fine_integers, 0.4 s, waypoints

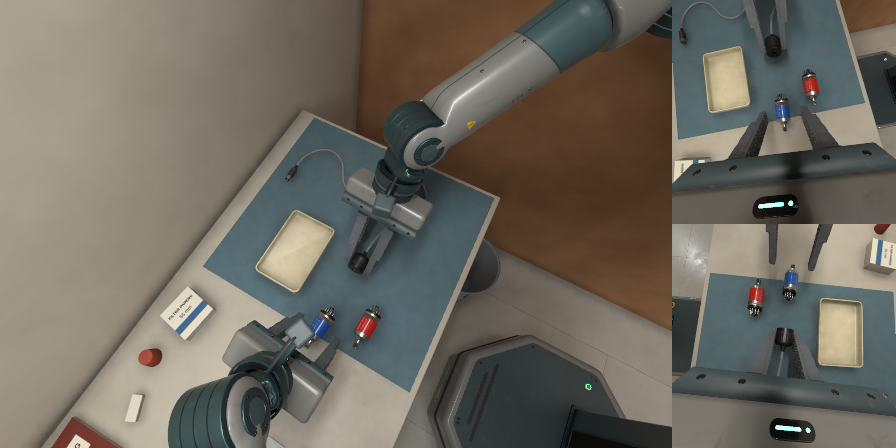R 678 -37 59, 3 45 -89, 100 -6 0, 31. L 683 116 68, -3 -45 -89, -100 6 0, 62. Camera 616 140 650, 21 -34 -92, -87 -50 -2
67756,-3676,5855,-20248,-19007,-4869,3126,68308,11604,6835,18945,-20093,4554,6205

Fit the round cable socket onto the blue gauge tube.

67700,-3712,5906,-20238,-19010,-4872,1793,68744,11345,5912,18935,-20110,4535,6205
